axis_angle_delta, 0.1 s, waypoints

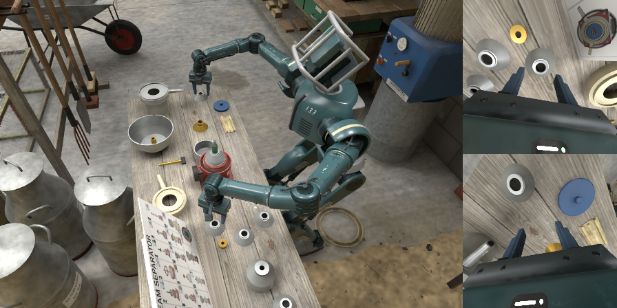R 447 -502 823, -1 1 -100, -90 43 1, 60. L 544 250 796, 1 0 -100, 78 -62 1, 59. Base. Camera 654 885 1854, -18 -65 -74, -97 25 1

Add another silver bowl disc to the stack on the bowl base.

right position: -0.4 -5.4 -1.9; rotation: -0.05 -0.04 -1.00 7.5
left position: 0.0 0.0 0.0
base: -0.1 0.0 0.0
